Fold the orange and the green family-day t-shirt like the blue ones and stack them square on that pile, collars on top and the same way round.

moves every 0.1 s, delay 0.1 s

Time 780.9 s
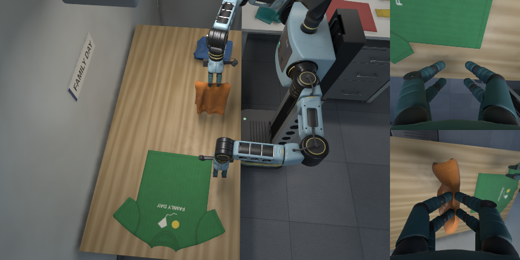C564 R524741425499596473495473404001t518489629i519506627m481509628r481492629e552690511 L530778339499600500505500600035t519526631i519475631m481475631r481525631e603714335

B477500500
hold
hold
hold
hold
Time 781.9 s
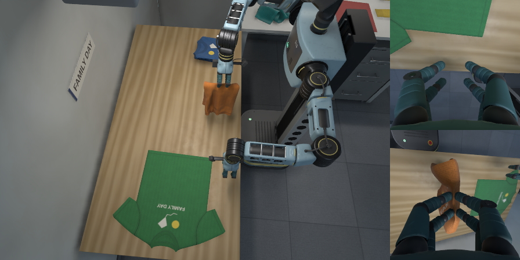C564 R532741424499596473496473404001t518489629i519506627m481509628r481492629e562690510 L537778339500600500505500600035t519526631i519475631m481475631r481525631e613714334

hold
hold
hold
hold
hold
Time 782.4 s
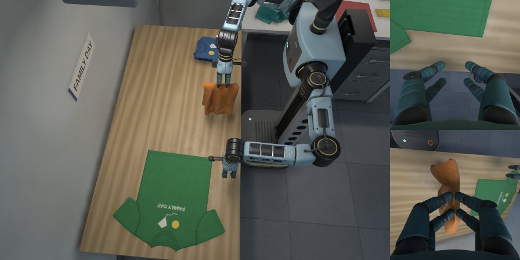C564 R532741424499596473495473404001t518489629i519506627m481509628r481492629e562690510 L537778339500600500505500600035t519526631i519475631m481475631r481525631e613714334

hold
hold
hold
hold
hold
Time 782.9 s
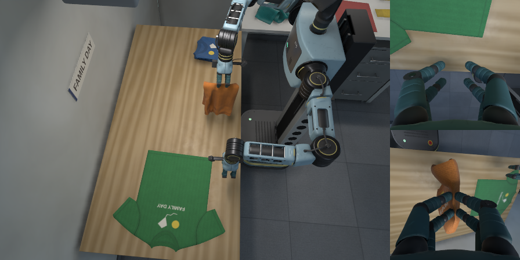C564 R532741424499596473495473404001t518489629i519506627m481509628r481492629e562690510 L537778339500600500505500600035t519526631i519475631m481475631r481525631e613714334

hold
hold
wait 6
B494500500
B481500500
B469500500
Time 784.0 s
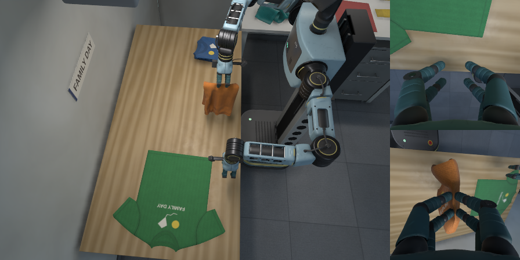C564 R532742424499596473495473404001t518489629i519506627m481509628r481492629e563690510 L537778339500600500505500600035t519526631i519475631m481475631r481525631e614714334

B467500500
B477500500
hold
hold
hold
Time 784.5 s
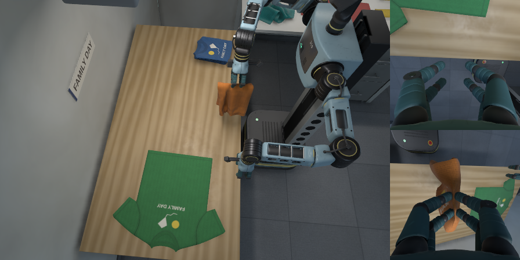C564 R547740423498596473496473404001t518489629i519506627m481509628r481492629e575690509 L552777338499600501505500600035t519526631i519475631m481475631r481525631e626714333

hold
hold
hold
hold
hold
